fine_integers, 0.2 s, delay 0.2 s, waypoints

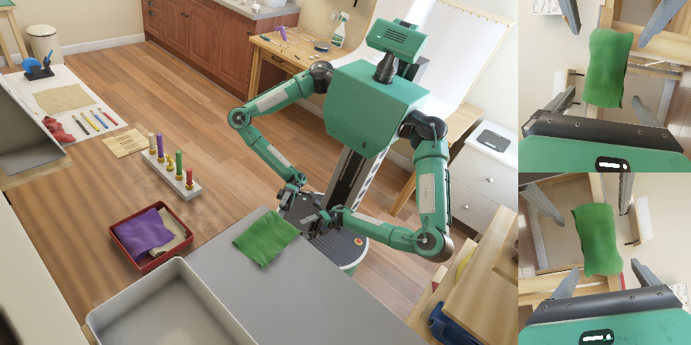R 510 1 773, 93 38 -1, 1 -1 100, 98. L 514 110 765, 97 -26 1, 1 1 -100, 108. Base. Camera 1242 436 1727, -58 -46 -67, -71 69 14
51029,77,77342,10145,14900,14953,9787,51445,10979,76469,-10605,13995,-13964,10788,0,0,0

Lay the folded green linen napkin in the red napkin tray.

53026,200,77250,10250,14947,14864,9787,53592,10974,76475,-10659,14122,-13841,10788,-4,-16,5
